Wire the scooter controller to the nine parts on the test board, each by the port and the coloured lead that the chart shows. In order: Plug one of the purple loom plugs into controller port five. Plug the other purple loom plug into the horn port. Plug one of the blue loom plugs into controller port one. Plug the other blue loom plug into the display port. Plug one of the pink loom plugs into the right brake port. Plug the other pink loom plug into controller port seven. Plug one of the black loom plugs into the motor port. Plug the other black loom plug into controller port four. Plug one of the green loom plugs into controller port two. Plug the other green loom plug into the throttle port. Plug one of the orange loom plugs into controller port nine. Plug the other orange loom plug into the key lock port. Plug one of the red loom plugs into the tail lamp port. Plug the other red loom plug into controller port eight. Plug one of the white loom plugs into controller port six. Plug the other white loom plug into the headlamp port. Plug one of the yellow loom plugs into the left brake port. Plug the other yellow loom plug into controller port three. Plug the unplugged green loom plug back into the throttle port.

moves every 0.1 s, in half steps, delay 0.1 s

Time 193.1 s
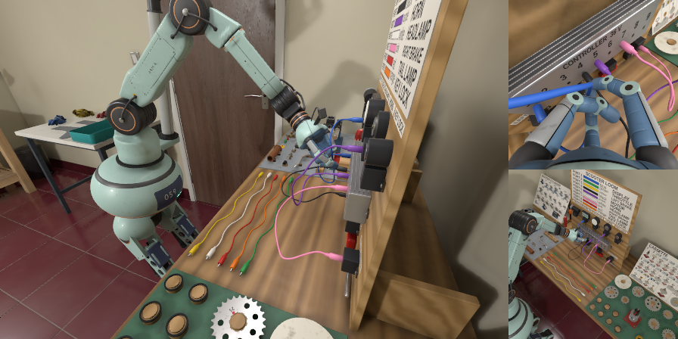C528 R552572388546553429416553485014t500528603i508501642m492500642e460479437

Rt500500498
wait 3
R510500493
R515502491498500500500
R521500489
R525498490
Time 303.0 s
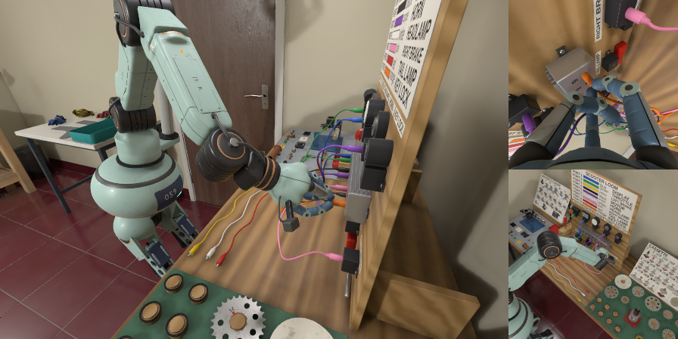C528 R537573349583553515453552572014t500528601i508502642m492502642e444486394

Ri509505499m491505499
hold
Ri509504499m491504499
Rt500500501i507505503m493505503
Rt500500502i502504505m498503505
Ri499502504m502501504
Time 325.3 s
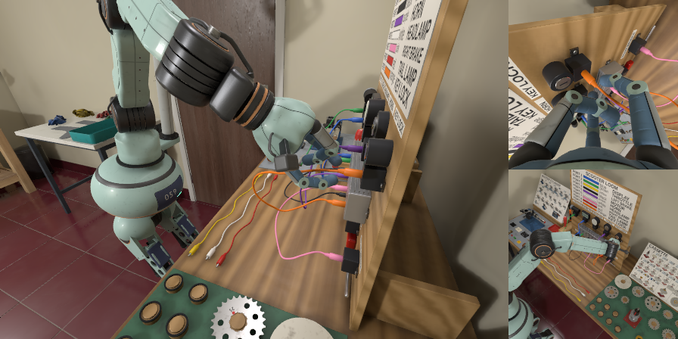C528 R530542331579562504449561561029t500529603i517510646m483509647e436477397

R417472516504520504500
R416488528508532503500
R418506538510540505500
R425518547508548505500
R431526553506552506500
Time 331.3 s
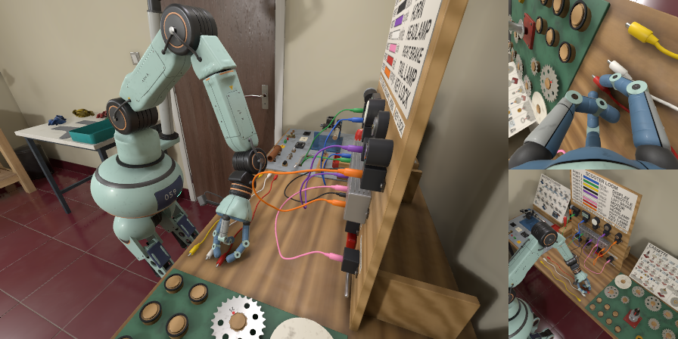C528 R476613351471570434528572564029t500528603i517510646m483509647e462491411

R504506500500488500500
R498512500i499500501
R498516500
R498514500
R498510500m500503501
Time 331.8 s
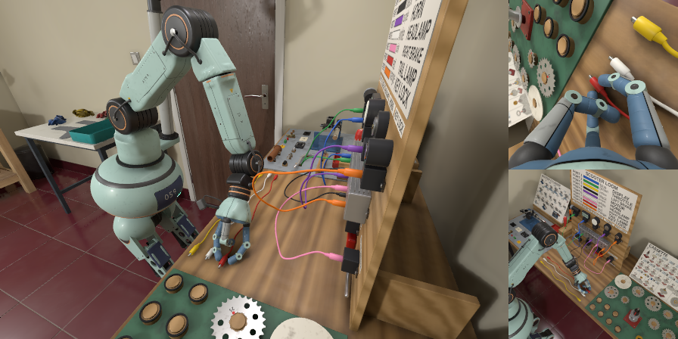C528 R477615351475569432523572565027t500529603i516507646m484507646e463492411

Ri501507502m500506502
R500508498i502511503m500510503
Ri502514503m500514503
Ri503518503m500517503
Ri503520502m499519503
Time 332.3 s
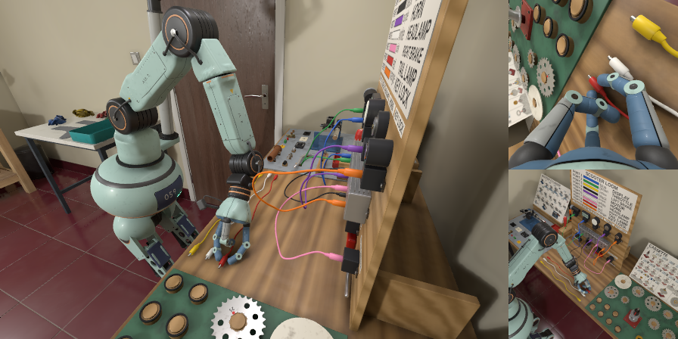C528 R477615351475569432523572565027t500529603i516507646m484507646e463492411

Ri491498500m509497500
Ri482491491m518491489
hold
Ri488497494m513496492
Ri488501495m513499494
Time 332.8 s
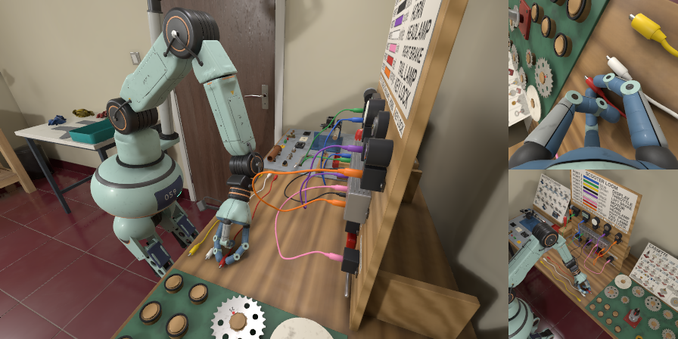C528 R477616351475569432523572565019t500528603i512501644m489501643e463493411

Rm513499494
Rt500500499m514498493
Rt500500498m514497492
hold
Rm514497492
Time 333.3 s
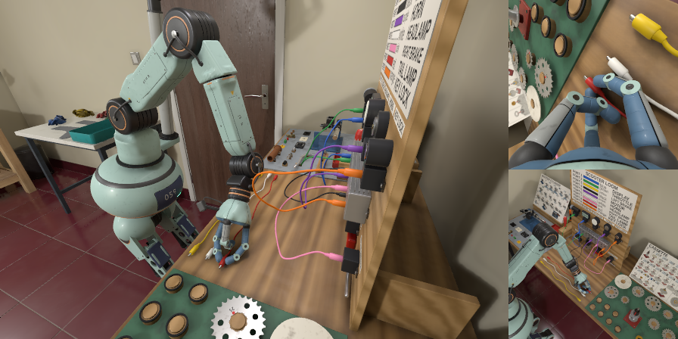C528 R477616351475569433523572565019t500529601i512502645m489501643e463493410

hold
hold
Rt500500502i488499497m512499496
Ri480495489m520497488
Ri480495488
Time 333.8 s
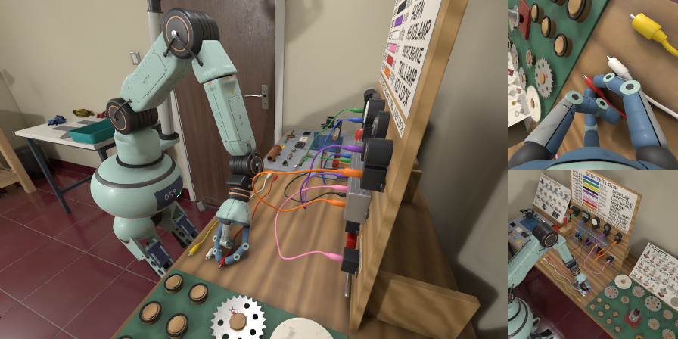C528 R477616351475569433523572565019t500529602i513501645m490499643e463493410

hold
Rt500500499i480496488
Rt500500498m518499489
Rm518500490
hold
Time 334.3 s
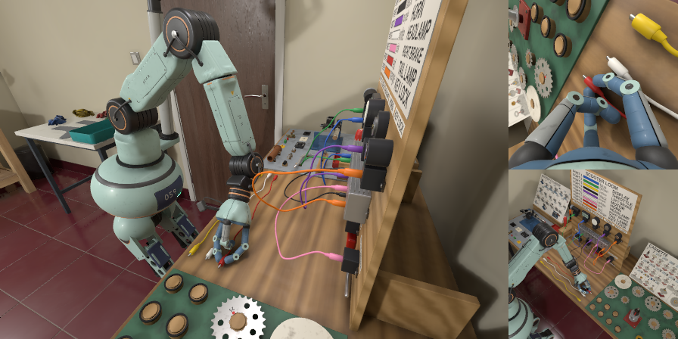C528 R476617351475569433523572565018t500529601i513501645m491498641e463493410

hold
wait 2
R498500500
hold
hold
R500502500
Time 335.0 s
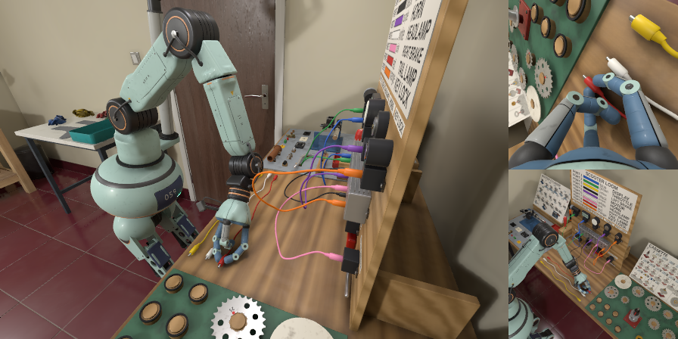C528 R476616351475569433523572565018t500528601i513501645m491498641e463493410

hold
hold
R500500500
R500492504
R499478512
R490464525504498498500
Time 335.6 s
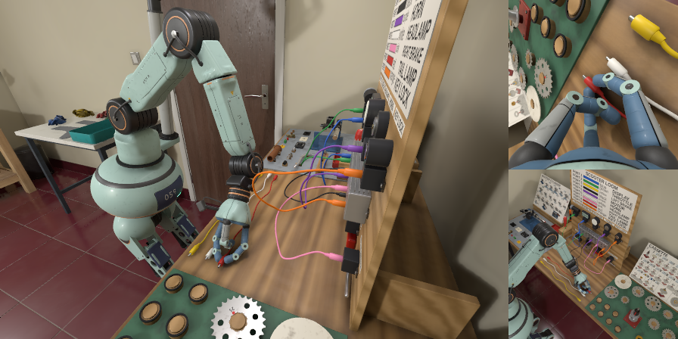C528 R476616351475569433523572565018t500529601i513500645m491498641e463492411

R475452540512492495500
R465456550523486490500
R464470557535482486500
R480488558541478481500
R504502560546472475500
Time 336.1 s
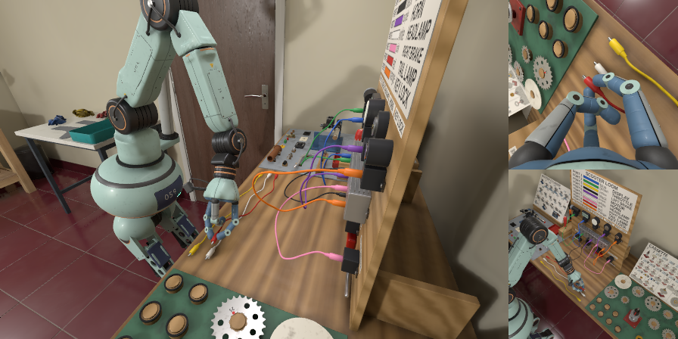C528 R470606363487581443521559578018t500528601i513500645m491498641e449476417

R516506555542472473500
R517502539531480478500
R514500529523484480500
R512500527521486483500
R516498527523484480500
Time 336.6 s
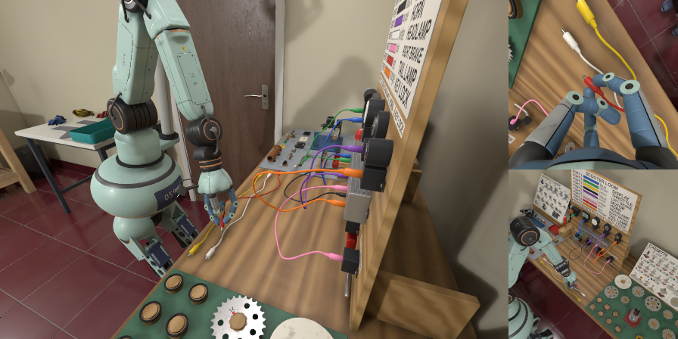C528 R474607376515594471511528595018t500529601i513500645m491498641e438468418

R539494519526478468500
R559490510527474456500
R570488497529472448500
R573488487528472444500
R573490479524472440500
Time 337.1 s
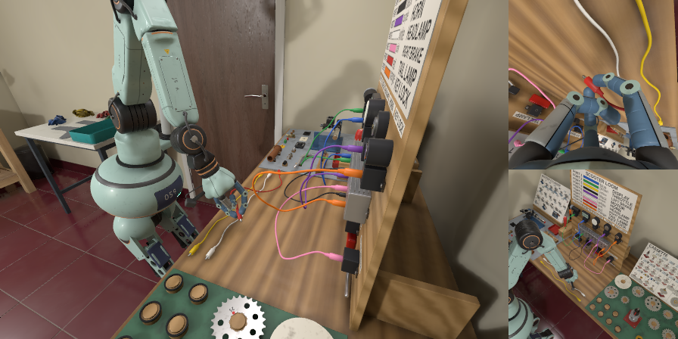C528 R487605381547588499495504600018t500528601i513500645m491498641e436470410

R569492477520472441500
R567494477516472439500
R564496476514474437500
R568498473506474439500
R578498469500476442500
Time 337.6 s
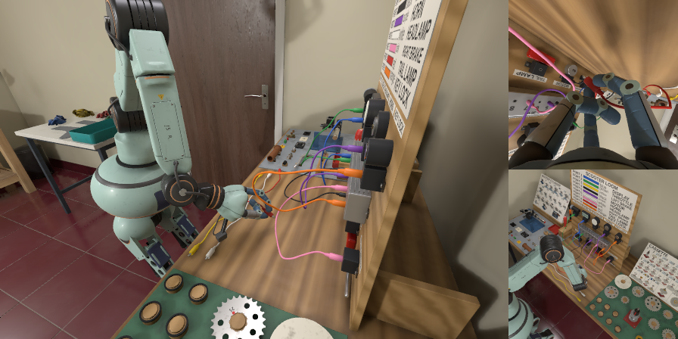C528 R507602377582549530468497595018t500529601i513500645m491498641e442490388

R594496466493480454500
R604494463490486471500
R600492465493494486500
R590494468
R570498473500502498500
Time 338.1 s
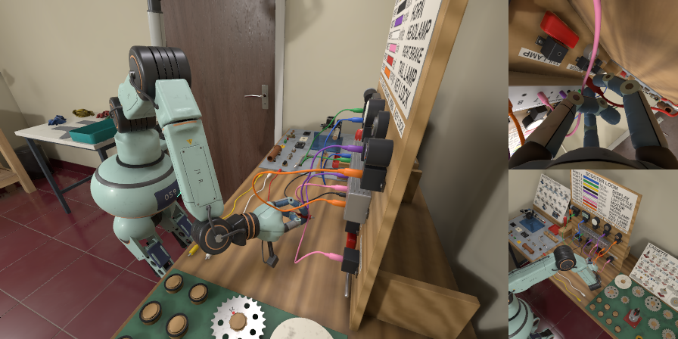C528 R531599368587522543453514587018t500528601i513500645m491498641e452512380

R549500481
R525500490
R508500497
hold
hold
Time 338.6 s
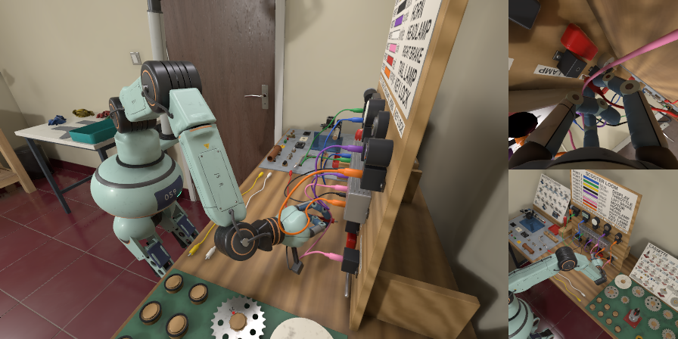C528 R542599363588521543454515587018t500529601i513500645m491498641e455517380

hold
hold
hold
R506500500500498502500
R512500499
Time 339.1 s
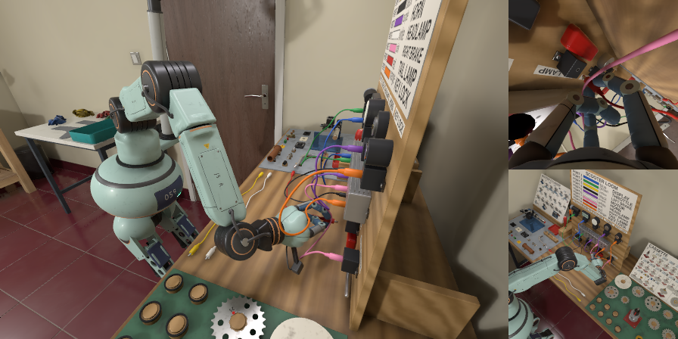C528 R542599364588521542454515588018t500528601i513500645m491498641e455517380

R516500497500498502500
R518500497500498502500
R518498499
R514498499
R512498497
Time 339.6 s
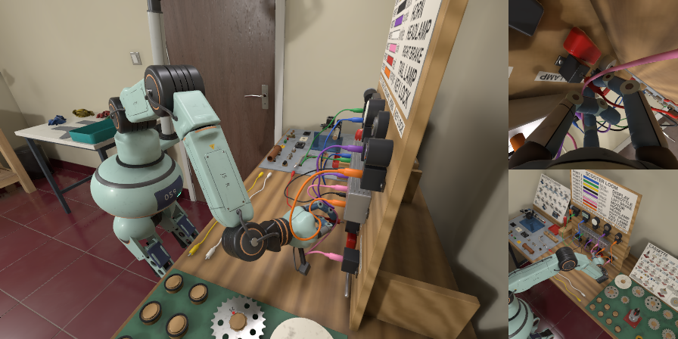C528 R546599363587523544452514587018t500529601i513500645m491498641e457519381

R510500495502500500500
R508502495508500497500
R506502496512500495500
R506500496502500500500
R508498495488500505500
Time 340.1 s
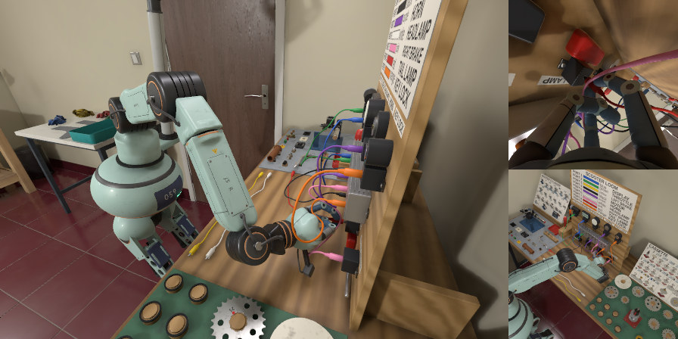C528 R548599362587519545452511587018t500528601i513501645m491499641e457523380

R508498497484500507500
R508498499486500507500
R506500500496500502500
R506502498508502495500
hold
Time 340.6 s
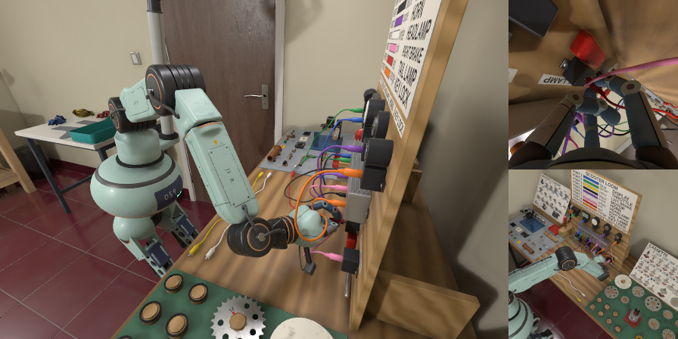C528 R548599362586526544451516586018t500529601i513502645m491500641e457519381

hold
hold
hold
hold
Ri498501497m498502499
Ri508505499m492505499
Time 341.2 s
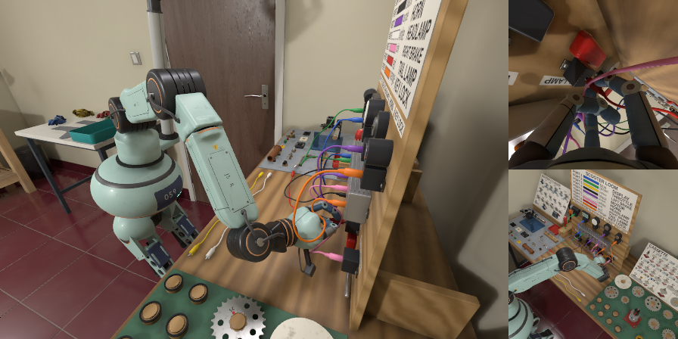C528 R549599362587523544452514587018t500528601i514503645m491501641e457521380

Ri508505499m492505499
Ri509504498m491505498
Rt500500501i504503501m492506503
Rt500500502i498502502m497504505
R498500500502498500500i495501503m503501504
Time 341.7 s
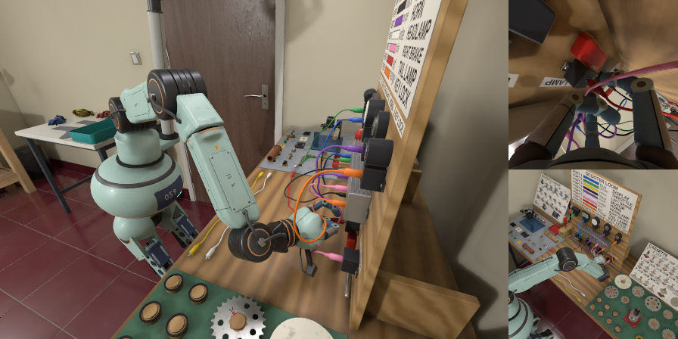C528 R549599362587523544452514587032t500529601i522508643m482507640e458521381

Rm504500503
R500500500500500500500m502500502
hold
Rm500501502
hold
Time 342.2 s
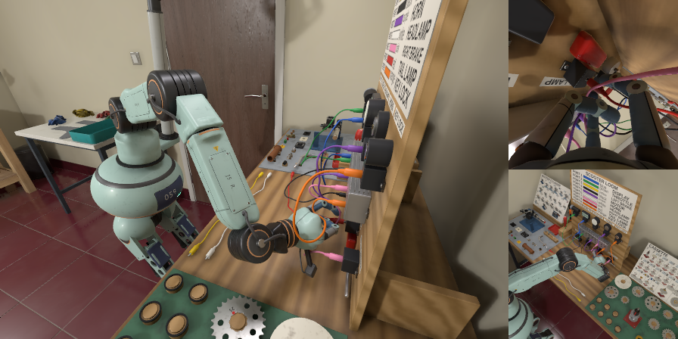C528 R549599362587522545452514587029t500529603i518509646m483509646e457521380

Ri499501501
hold
hold
R486500503498512494500
R472502506495522488500
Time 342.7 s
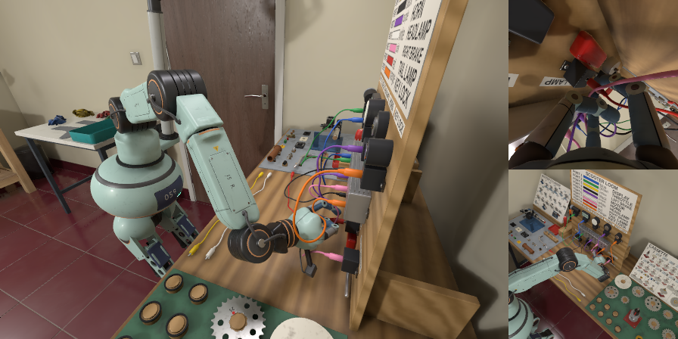C528 R549599362587522545452514587029t500529603i517510647m483510647e457521380

R476502506495516492500
hold
hold
R500500500500500500500
hold
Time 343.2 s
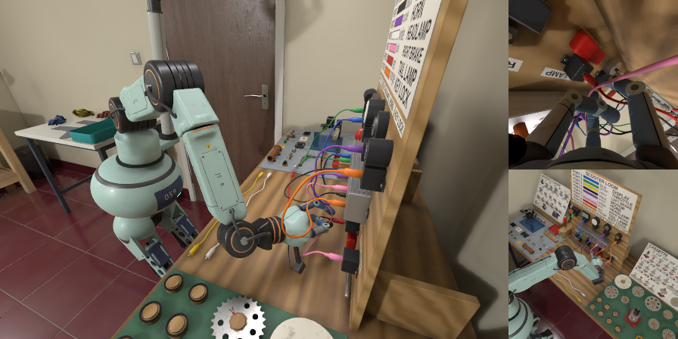C528 R545599362592519535462518591029t500528603i517510647m484510647e456517381

R500500500
hold
hold
Ri488493498m511493498
Ri482489490m518489490
Ri482489490m517489490
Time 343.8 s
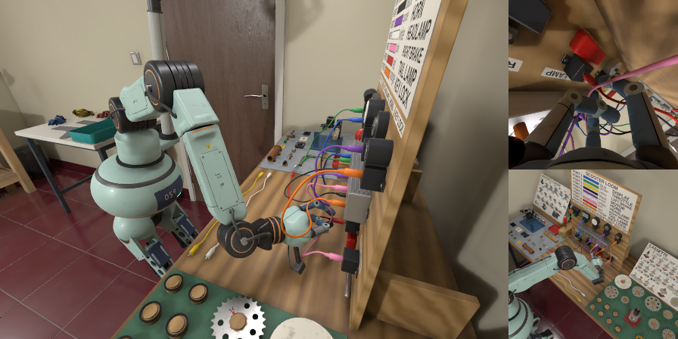C528 R545599362592518535462519591022t500529603i512507647m488507646e456517381

Ri483490488m517490488
Ri482493488m518494488
Ri481495488m519496488
Rt500500499i481497488
Rt500500498
